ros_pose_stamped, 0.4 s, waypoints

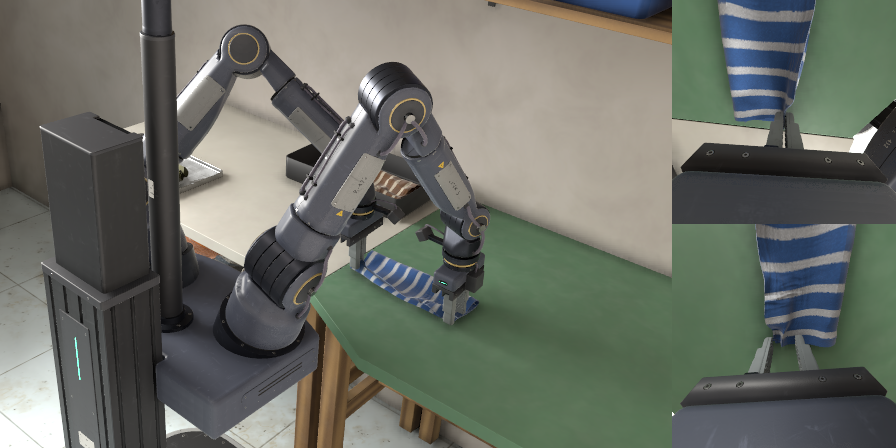R 373 -367 20, 10 0 -99, 99 2 10, 32. L 372 -124 27, 7 0 -100, -100 -1 -7, 3. Base. Camera -805 -975 919, 69 54 -49, 64 -77 7
right_pose: {position: {x: 0.3726, y: -0.3670, z: 0.0196}, orientation: {x: 0.698, y: 0.714, z: 0.038, w: 0.036}}
right_gripper: {position: 0.0317}
left_pose: {position: {x: 0.3718, y: -0.1237, z: 0.0272}, orientation: {x: -0.710, y: 0.703, z: -0.026, w: 0.024}}
left_gripper: {position: 0.0031}
base: {forward: 0.0000, left: 0.0000, turn_left: 0.000}

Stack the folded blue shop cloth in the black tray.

right_pose: {position: {x: 0.3724, y: -0.3671, z: 0.0159}, orientation: {x: 0.698, y: 0.714, z: 0.038, w: 0.037}}
left_gripper: {position: 0.0000}
base: {forward: 0.0000, left: 0.0001, turn_left: 0.000}
